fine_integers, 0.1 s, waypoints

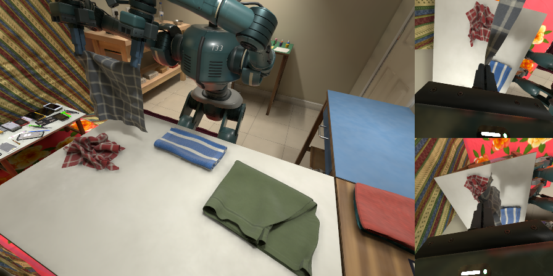R 429 -298 1072, 25 13 -96, -97 3 -25, 2. L 427 -80 1074, 26 -14 -96, -97 -5 -25, 2. Base. Camera 889 336 1275, -73 -27 -62, -40 91 7
42929,-29841,107235,-20093,20388,-1237,202,42748,-7958,107428,-21783,21072,-4346,210,0,0,0

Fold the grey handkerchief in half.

42936,-29966,107234,-20095,20392,-1195,357,42687,-7725,107429,-21822,21095,-4302,349,-16,-13,-6
